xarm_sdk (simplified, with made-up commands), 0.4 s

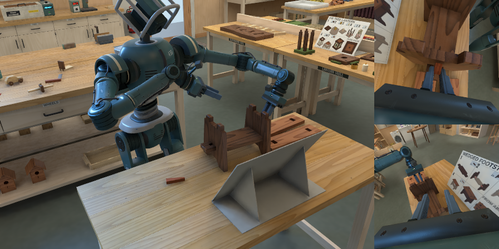R 438 21 1206, 50 70 -50, 81 -58 0, 38. L 485 304 1012, -17 -47 -86, -94 34 0, 15. Base. Camera 1246 -897 1726, -65 60 -47, 70 72 -4
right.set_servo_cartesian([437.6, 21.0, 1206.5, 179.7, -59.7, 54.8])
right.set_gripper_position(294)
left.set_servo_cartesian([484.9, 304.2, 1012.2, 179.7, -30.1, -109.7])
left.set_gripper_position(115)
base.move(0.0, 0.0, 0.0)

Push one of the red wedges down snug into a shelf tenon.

right.set_servo_cartesian([437.5, 20.9, 1206.2, 179.7, -59.7, 54.8])
left.set_servo_cartesian([484.9, 304.2, 1008.2, 179.7, -30.1, -109.7])
left.set_gripper_position(0)
base.move(-0.1, 0.2, 0.0)
